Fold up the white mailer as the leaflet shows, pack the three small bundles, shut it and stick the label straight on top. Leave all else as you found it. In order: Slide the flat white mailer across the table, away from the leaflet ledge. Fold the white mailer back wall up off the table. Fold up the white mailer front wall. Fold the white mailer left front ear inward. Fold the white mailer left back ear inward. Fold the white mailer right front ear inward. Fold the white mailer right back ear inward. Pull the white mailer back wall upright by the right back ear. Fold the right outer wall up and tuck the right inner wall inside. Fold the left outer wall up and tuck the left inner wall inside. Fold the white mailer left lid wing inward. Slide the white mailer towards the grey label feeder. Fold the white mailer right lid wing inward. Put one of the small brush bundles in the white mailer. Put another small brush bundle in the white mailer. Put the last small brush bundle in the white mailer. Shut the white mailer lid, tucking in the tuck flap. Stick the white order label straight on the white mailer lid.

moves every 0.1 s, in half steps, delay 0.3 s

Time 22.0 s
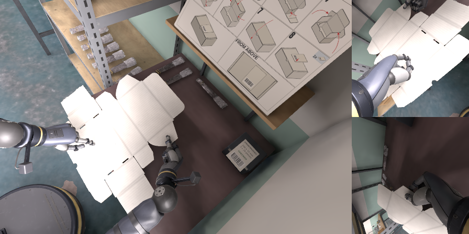C561 R516662314473501596557580516000t517539624i519552626m506544565r491541557l479540552e450645214 L433675310499600499413499450000t533421594i529390621m505460564r490462559l478462555e347666325

R495502497504494485500t500514495m500501499r500501499l500501499 L509542503
R493504495506488475500 L500538500
R493506495509484470500 L498538500
R493506497509484470500 L498540500498500502500i500502501
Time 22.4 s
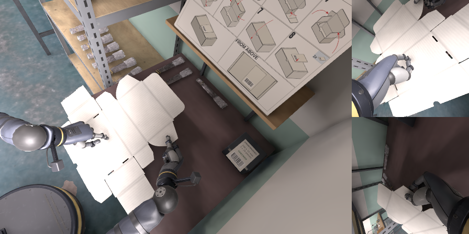C561 R516662314471501596559578518000t517539624i519552626m506544564r490542557l478541551e450645214 L442678312500600500421500439000t533421594i529389621m505460564r490462559l478462555e354661326

R489494492509484470500 L498534500i501503502
R481476485511482470500 Li501504502
R477470481512482472500 Li501506502
R475470480512482472500
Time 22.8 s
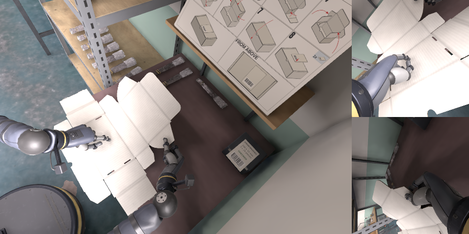C561 R514663313461502592572562529000t517539624i519553626m506545563r490542556l478542551e449647214 L442684312502600501421502438000t533421594i528387620m505460564r490462559l478462555e351664325

R472474478514482472500 Li501507503
R470476478514482473500 Li501507503
R470480476512480474500 Li501508503
R468484475514480473500 Li501509503
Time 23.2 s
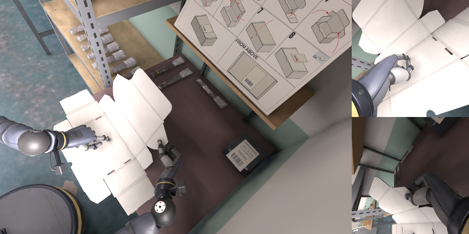C561 R507655307449504586580539546000t517539624i519553626m506545563r490542556l478542551e447652209 L442684312504600501421504438000t533421594i529387620m505460564r490462559l478462555e350664324

R465488473514482473500 Li501510503
R463490473514482473500 Li500510504
R463494473512482472500 Li500510504
R463498473509484470500 Li500511504
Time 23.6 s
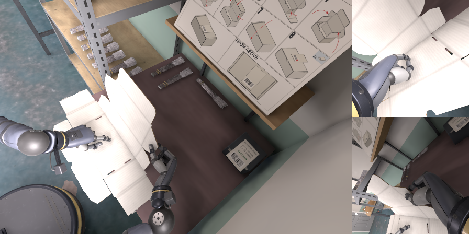C561 R501651302440506580579520558000t517539624i519552626m506545563r490542556l478542551e445654206 L442684312504600501422504438000t533421594i529387620m505460564r490462559l478462555e350664324

R461502472507488468500t501514494r500501500 Li500512504
R461506472505490467500e484518464
R461508472503490467500 Li500513504
R461512472503488467500
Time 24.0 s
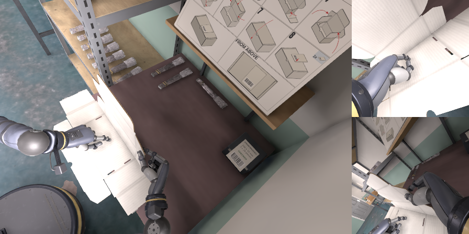C561 R492649296433514573574497567000t517539624i519552626m506545563r490542556l478542551e442658202 L442684312504600501422504438000t533421594i529387620m505460564r490462559l478462555e350664324

R461516472503488467500 Li500514504
R461522472503488467500
R468522477502488473500 Li500514504
R479518485501492482500 Li499515505
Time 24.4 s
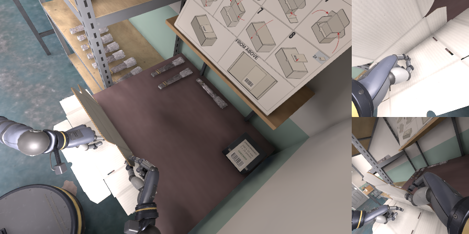C561 R484650289434528569565476572000t517539624i520552625m506545563r490543556l478542551e439662194 L442684312504600501422504438000t533421594i529388620m505460564r490462559l478462555e350664324

R491514493500496490500
Li499515505
Li499516505
hold
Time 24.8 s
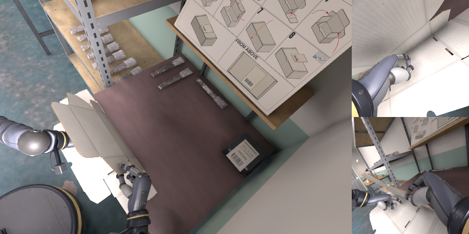C561 R477652284436539566555463575000t517538624i520552625m506545563r490543556l478542551e435665189 L442684312504600501422504438000t533421594i529388621m505460564r490462559l478462555e350664324

hold
R511504508496502511500t502515495i499487495
R525500518494508523500 Li499516504
R536496525493512530500 Li499517504
R539496526493512532500
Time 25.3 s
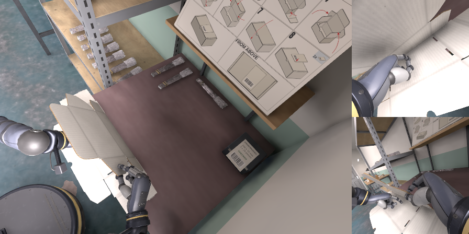C561 R478652285435537566556464575000t517538624i519552625m506545563r490543556l478542551e435665190 L442684312504600501422504438000t533421594i529389621m505460564r490462559l478462555e350664324

R539500526493512533500
R539502526493512535500 Li499517505
R541506528493510535500
R541508530493508533500
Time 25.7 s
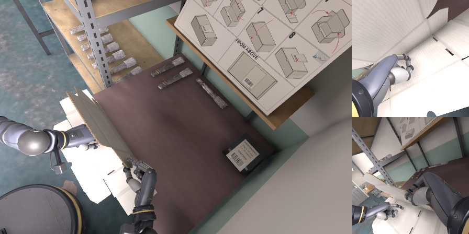C561 R485649290433525570568481571000t518539624i516552626m506545563r490543556l478542551e438662194 L443684313504600501422504438000t533421594i529389621m505460564r490462559l478462555e350664324

R541512530491510534500
R541516528489512532500 Li498518505
R539520528487514530500
R539522526484518529500t499514495
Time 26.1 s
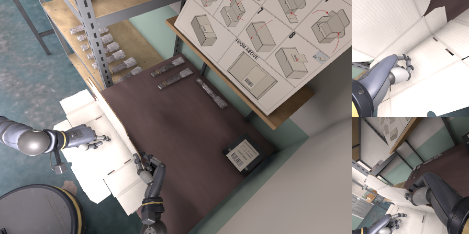C561 R492649295433513574574498567000t518539624i516552626m506545563r490543556l478542551e441660199 L443684313504600501422504438000t533421594i529390621m505460564r490462559l478462555e350664324

R537524527484518527500
R537524527484518527500t498513495
R527520518487514520500t499506498i501494498
R513514508494508511500t500499500i500500499
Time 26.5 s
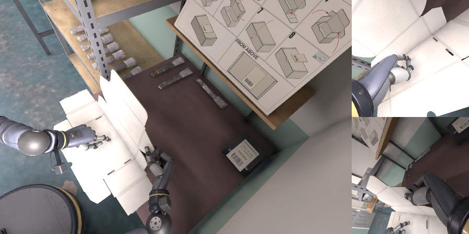C561 R500651301440506580579520558000t519540624i516552626m506545563r490543556l478542551e444656203 L443684312504600501422504438000t533421594i529390621m505460564r490462559l478462555e350664324

Rt500498500i500501500
Rt500497500i500502500
Rt500496500i500503500 Li499518504
R502500502t499491500i499511499m500499503r500499502l500499502
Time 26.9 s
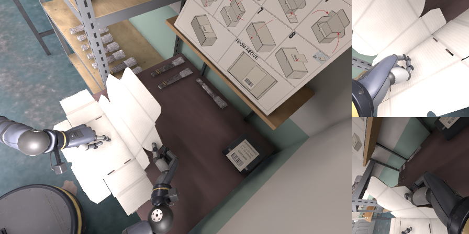C561 R504654305446504584580533550000t519538624i516554626m506545563r490543556l478542551e446654206 L443684312504600501422504438000t533421594i529390621m505460564r490462559l478462555e350664324

Rt498489500i499513499r500497504l500499503
Rt497492500i499510500m500499507r500498506l501498506
Rm500500505r500500504l500500504
Rm500500504r500500503l500500502
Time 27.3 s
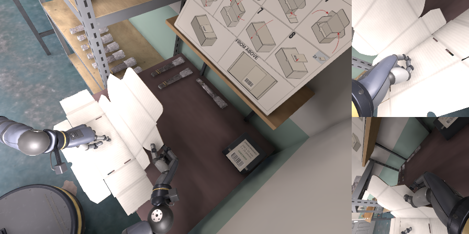C561 R504654305446505584580533550005t518532624i516561625m506545564r490542557l478541552e446654206 L443684313504600501422504438000t533421594i529390621m505460564r490462559l478462555e350664324

Rm500501503r500500502l500500502
Rm500500502r500500502
Rt499500500m500500502r500500502
Rm500500502r500500502l500500501
Rl500500501
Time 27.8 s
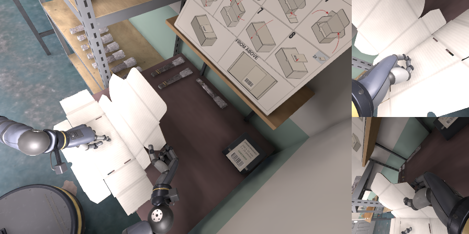C561 R504654305446505584580533550015t516526624i515568626m506544572r490541564l478540558e446654206 L443684313504600501422504438000t533421594i529390621m505460564r490462559l478462555e350664324

Rm500500502r500499501
hold
R502504502l501499501
hold
R500502502
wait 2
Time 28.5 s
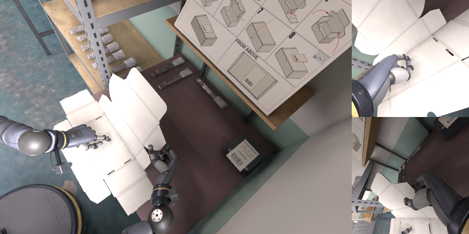C561 R504654305446505584580533550015t515526624i515568626m506544574r490540566l478539559e446654206 L443684313504600501422504438000t533421594i529390621m505460564r490462559l478462555e350664324

R521502477
R533502452498498498500 L493516497
R503502445497494494500 L491494493497502509500i498517505
R463502455498490488500 L489470492501502506500
R454502479497484480500 L488470490504504499500i498512503
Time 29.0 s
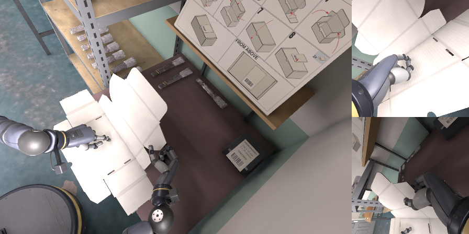C561 R506654303446504584580533550015t515526624i515568626m506544574r490540566l479539560e446653205 L443684313504600501422504438000t533421594i529390621m505460564r490462559l478462555e350664324

R464502500496478474500 L490484489505504493500i500496499
R473504510496476472500 L491500491507504493500i501489497
R476506512495476470500t500498500i500502500 L491502491507504491500i501488497
R477504510495476470500 L490502489507502491500i501490497
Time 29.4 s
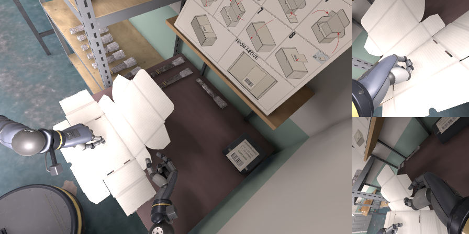C561 R501655294439513578578526557015t515526624i515568626m506544574r490540566l479539560e445655198 L441679311505600503421506440000t533421594i527407626m505460564r490462559l478462555e350664325

R477504508496476472500t500498500 L490504487507502491500i501493498
R477502508496476472500 L489506492507504491500
R477504510495476470500 L491506493507504491500
R479504509495476470500 L491506491509504491500
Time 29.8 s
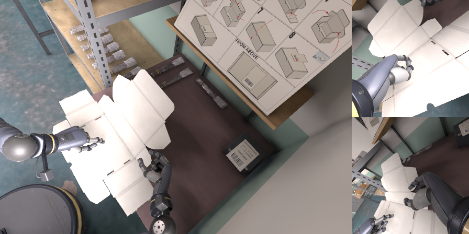C561 R496656295432528567572513568017t515524624i515570626m506544574r490540566l479539560e447653200 L439679309511599508420513441000t533421594i528394623m505460564r490462559l478462555e347665325

R481502509495476470500t500498500i499502500 L491506491509504491500
R481502507496476472500 L491508491507504491500
R481504507496476472500i500502500 L489508492507504491500e481504507
R483504509495478470500 L489508492507504491500
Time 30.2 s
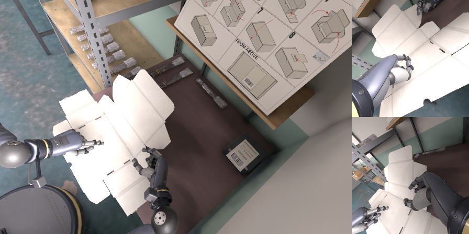C561 R490658297429548551558500581018t515524624i515570626m506544574r490540566l479539560e450649204 L437680307519597514420524445000t533421594i529390622m505460564r490462559l478462555e342668325

R483502509495478470500e511482508 L489506494507504491500
R481502509496476472500 L489506492507504491500
R481504507494476473500t501498500i500502500 L487506492507504491500
R483504509493476471500 L487506492507504491500
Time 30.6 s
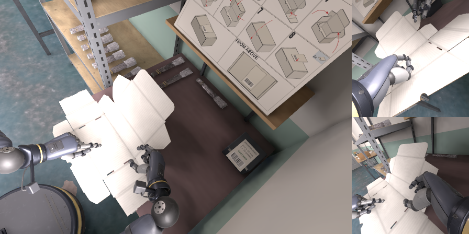C561 R487659298432563539544492589021t515522624i515572626m506544574r490540566l479539560e451647207 L436682306525595518420531449000t533421594i529390622m505460564r490462559l478462555e338668327

R483504509495476470500t500498500 L487506494507504491500
R483504509496476472500 L485506494507504491500
R481504509496476472500 L485504492507506491500
R483504509496476472500 L483504493507506491500
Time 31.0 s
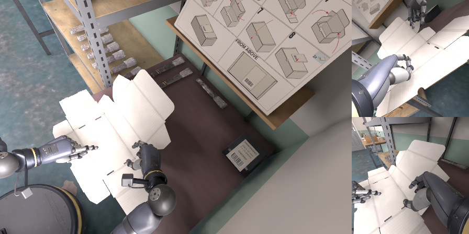C561 R483661299442578524525489596023t515521624i515574626m506544574r490540566l479539560e453643209 L433683304533592522421539453000t533421594i529390622m505460564r490462559l478462555e333670327

R483504509496476472500t500498500i500502500 L481506493507504491500
R483506509495476470500 L481504493507504491500
R483504509495476470500t500498500 L479504493507506491500
R481506509496476472500 L477504494507506491500
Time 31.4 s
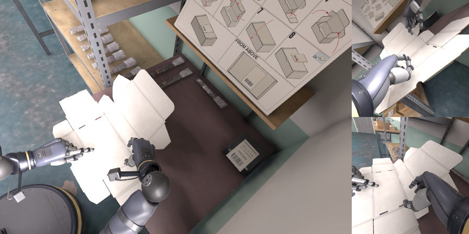C561 R480662301457589512504489599024t515520624i515574626m506544574r490540566l479539560e454641212 L430684303540588525422547458000t533421594i529390622m505460564r490462559l478462555e328670328

R481506509496476472500 L475506494506506489500e467496511
R481508509496476472500 L472506492506508489500
R481506509496476472500t500497500i500502500 L468508493507508491500
R479508507496476472500 L467510493507506491500
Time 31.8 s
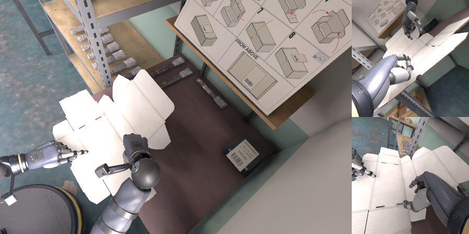C561 R477664302476597502484494598027t515518624i515576626m506544574r490540566l479539560e454639214 L426685302547584528424554464000t533421594i529390622m505460564r490462559l478462555e321671329

R479508507496476472500t500498500 L465510495508506489500
R479508509496476472500 L459514496508508489500
R479508509496476472500 L455518495506508489500
R477510510496476472500 L451522496506508487500e449482512
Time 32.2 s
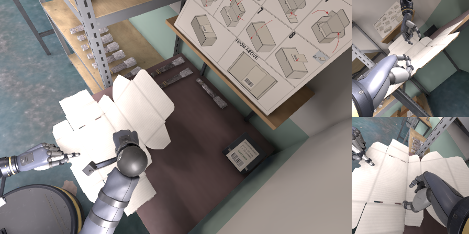C561 R474665304498600497465502594030t515516624i515577626m506544574r490540566l479539560e454638216 L419686300555578529427562471000t533421594i529390622m505460564r490462559l478462555e312670331

R477510510496476472500t500498500i500502500 L451526496508508487500
R481506509497482480500 L462520500507506491500
R489504506498490488500 L476512500503504495500
R496502501499494494500i500501500 L490506500502502498500
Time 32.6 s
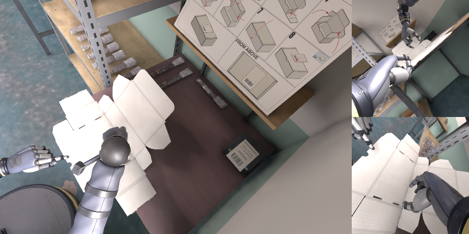C561 R470668306522597495449516585031t515515624i515578626m506544574r490540566l479539560e454638218 L409690299565570530433571480000t533421594i529390622m505460564r490462559l478462555e298666333

hold
R500500500
L500500500
hold
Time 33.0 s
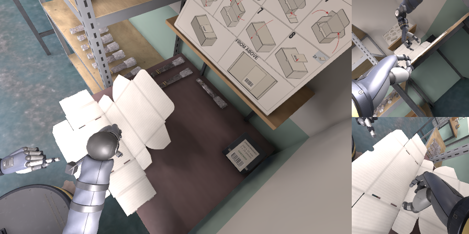C561 R468668307531595496444522580033t515514624i515580626m506544574r490540566l479539560e453638218 L404692299568567530435574483000t533421594i529390622m505460564r490462559l478462555e295665334

hold
hold
R500498498
hold
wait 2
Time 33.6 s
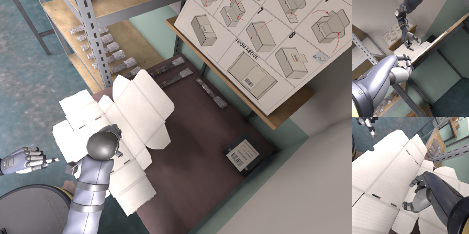C561 R468668307531595496444522580033t515513624i515580626m506544574r490540566l479539560e453638218 L404692299568567530435574483000t533421594i529390622m505460564r490462559l478462555e295665334

Rt505502501i500504500m500499501
Rt529516499i501519498m499501516r500499504l500500501
Rt550539487i505541489m497526544r498509534l500500514
Rt548559469i509551477m497579544r493550554l492522540
Rt520568456i508537479m499599514r493595532l481564537
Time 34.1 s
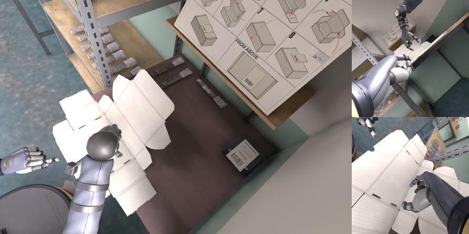C561 R468668307531595496444522580033t518515625i515583626m506543576r490540566l479539560e453638218 L404692299568567530435574483000t533421594i529390622m505460564r490462559l478462555e295665334

Rt491555461i506518487m501581481r494594495l480579510
Rt483530479i504509491l488556489
Rt491508496i502504496m501510491l498516492
Rt496497506i502495505m500477515r501494505l500502498
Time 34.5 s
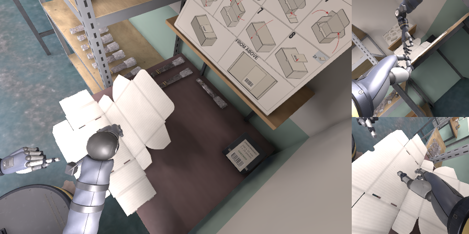C561 R468668307531595496444522580035t574583587i524636604m503631620r483611620l466580606e453638218 L404692299568567530435574483000t533421594i529390622m505460564r490462559l478462555e295665334

Rt492489514i502482515m500419518r503446522l503478511
Rt483483516i502476518m501394479r507403498l512438503
Rt476482512i502482512m501422442r507410455l518425472
Rt482490505r506452441l512450452
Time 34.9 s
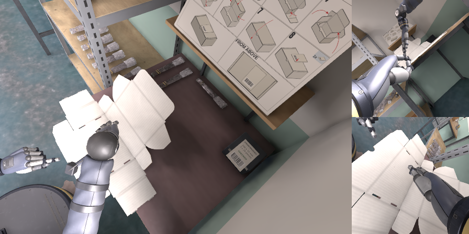C561 R468668307531595496444522580023t558599580i527637603m504636616r483637605l460614593e453638218 L404692299568567530435574483000t533421594i529390622m505460564r490462559l478462555e295665334

Rt492495501i500492504l507485461
Rt498497501m500500493r500500489l502500484
Rt500496500r500501495l501501495
Rt499497500
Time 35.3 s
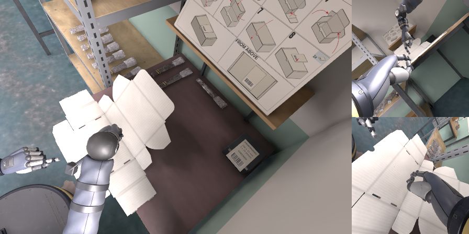C561 R468668307531595496444522580000t534581594i529616619m505540568r490536567l477536563e453638218 L404692299568567530435574483000t533421594i529390622m505460564r490462559l478462555e295665334

Ri500499500e483522511
Re471540519
Re467540523
Re467534523
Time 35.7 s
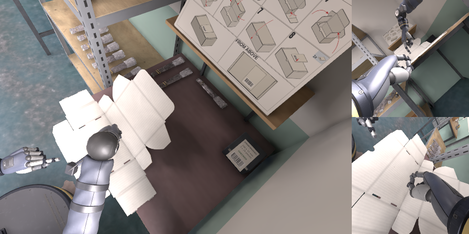C561 R468668307531595496444522580000t533578594i529610621m505540564r490537559l478538554e453638218 L404692299568567530435574483000t533421594i529390622m505460564r490462559l478462555e295665334

Re466532526
hold
Re489508508
hold
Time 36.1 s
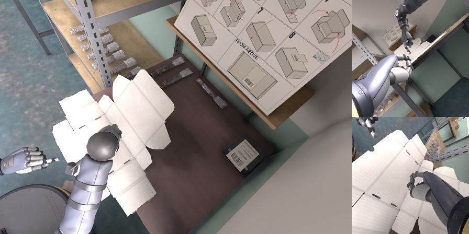C561 R468668307531595496444521580000t533578594i529610621m505540564r490537559l478538554e447646223 L404692299568567530435574483000t533421594i529390622m505460564r490462559l478462555e295665334

hold
hold
R514528512e507492495 L500530500
R526556522500502498500e508490499 L502556502
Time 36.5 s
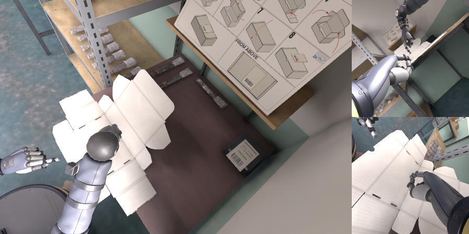C561 R468668307531595496444522580000t533578594i529610621m505540564r490537559l478538554e443649225 L404692299568567530435574483000t533421594i529390622m505460564r490462559l478462555e295665334

R521558515 L505546503
R507544507 L507520505
R500538500502500500500 L507506505
R500544498 L509504509
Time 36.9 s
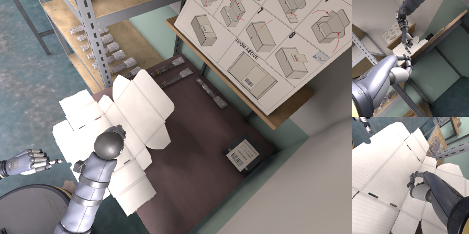C561 R471677310531595495445523581000t533578594i529610621m505540564r490537559l478538554e444648225 L405700299568567530435574483000t533421594i529390622m505460564r490462559l478462555e296666332

R502544498 L528496524498500502500
R504542499i501501500 L544482536495500505500
Ri502501500 L537458529490500512500
R502540500 L521436517487498518500e519480531
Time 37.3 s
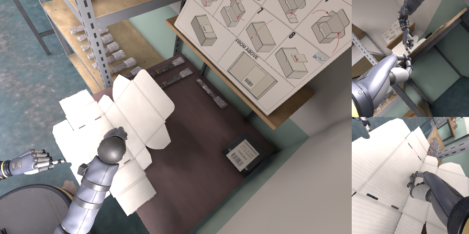C561 R471679310530596500444517581000t533578594i527608622m505540564r490537559l478538554e443649224 L407700301568567530435574484000t533421594i529390622m505460564r490462559l478462555e298666333

Ri502502500 L521426517483498523500i499498499e530474538
L528428524482498527500i499498499e543472540
Ri503503499 L533440527482500529500e553470540
Ri503504499 L535452529483500531500i499493497e561468539
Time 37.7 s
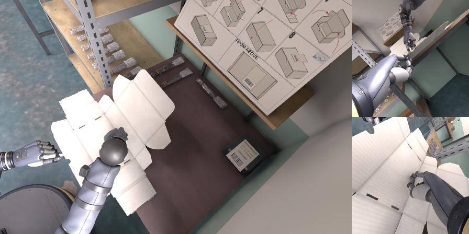C561 R471679310528596501444516581000t533578594i527607622m505540564r490537559l478538554e443649224 L412691305561575526428566478000t533422594i529394623m505460564r490462559l478462555e301664337

Ri504505499 L531464528485498533500i500489496e564468532
Ri504505499 L528472522487498532500
Ri505504498 L525474520487500534500i500488496
Ri505504498 L525476520487500534500i500490496
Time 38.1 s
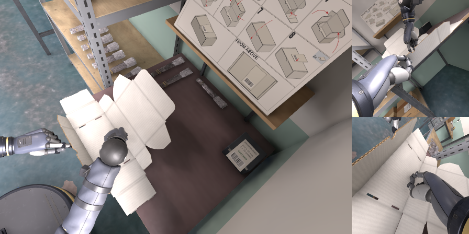C561 R471679310528596501444515582000t533578594i527609622m505540564r490537559l478538554e443650224 L417679309542589515416545471000t533422594i528399624m505460564r490462559l478462555e312657345

Ri506504498 L526480524487498534500i500489496
Ri506504498 L528484524487498534500i501488496
Ri506502498 L530486526487498534500i501485495
Ri506502498 L530490526489498532500i501485495
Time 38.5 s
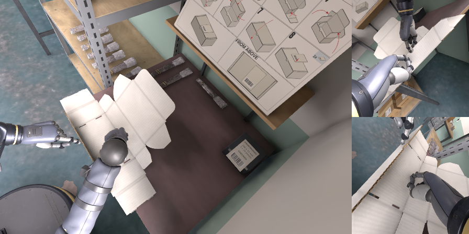C561 R472679310529596501445515582000t533578594i527611622m505540564r490537559l478538554e443650224 L421674312515599505407516468000t533422594i528398623m505460564r490462559l478462555e328649350

Ri507502498 L528506524490498526500i501486494
Ri507502499 L528524522493498519500i501487494
Ri507501499 L526538522496498513500
Ri507502499 L520546521498498511500
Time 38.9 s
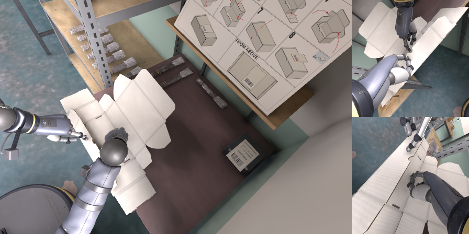C561 R472680310529596501445515582000t533578594i527611620m505540564r490537559l478538554e443650224 L425672315492600497406492468000t533422594i529389621m505460564r490462559l478462555e340644350

Ri508501500 L515546518i501490496
Ri509500500
Ri509500500
Ri510501499
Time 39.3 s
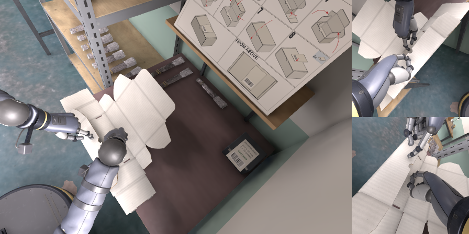C561 R471679310530595501446516582000t533578594i526611620m505540564r490537559l478538554e443650224 L427673317490599495406489468000t533421594i529392621m505460564r490462559l478462555e342644350

Ri510501500 L502536510498498514500i501486495
L488516504501498508500e495496505
Ri511501499 L475496496504498499500i501486495
Ri510502498 L475496494506498487500i501488495
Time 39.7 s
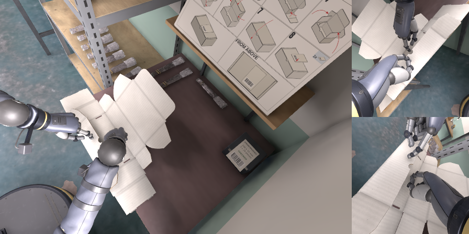C561 R471679310530595501446516582000t533578594i527610621m505540564r490537559l478538554e443650224 L428674317492600496406491468000t533422594i528393622m505460564r490462559l478462555e341645350

L477506494510498474500i500492496
Ri508500500 L479516493511498470500i500496498
Ri508499500 L479520493511498468500i499499499
R494538499 L477524497511500468500i499500500
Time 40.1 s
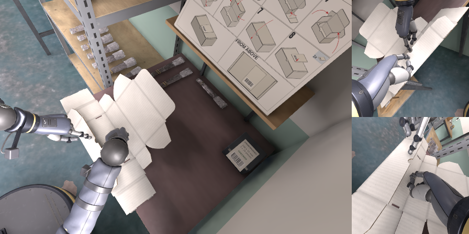C561 R472679310529596501446515582000t533578594i530612621m505540564r490537559l478538554e443650224 L423673314505600501405505468000t533421594i530380617m505460564r490462559l478462555e333646351

Ri508502498 L478524499511500468500i499502501
Ri507501499 L478526501509500468500
R495538497i507500499 L478526501509500470500i499503502
L478526501510500472500i499504502e441514485
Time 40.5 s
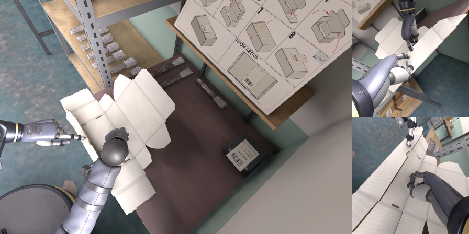C561 R472679311528596501446515582000t533578594i530611621m505540564r490537559l478538554e443650224 L419676313526596509409528469000t533421594i530379616m505460564r490462559l478462555e322651350

L481522505507500479500i499506503
Ri507499500 L478512512499508496500i499507503
Ri506499500 L476504518494514513500i499506502
L475498522489518522500
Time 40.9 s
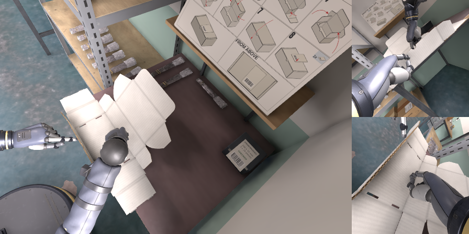C561 R472679311529596501445515582000t533578594i530611621m505540564r490537559l478538554e443650224 L414680313547587516418550472000t533422594i529383619m505460564r490462559l478462555e307655347

L475496522488520526500
L475494522488522528500
L477492520486520528500
Ri506499501 L484494517489514522500
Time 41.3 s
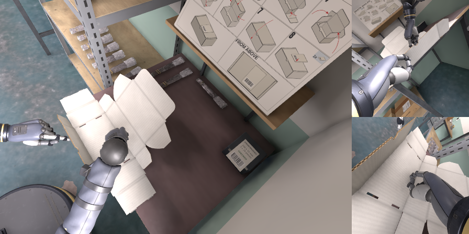C561 R472679311529596501445515582000t533578594i529610621m505540564r490537559l478538554e443650224 L408680316540591507411540480000t533422594i528390621m505460564r490462559l478462555e300647352

L492498511494510513500
L497502507497504507500
Ri506500500
Ri506498500 L503504504498500502500
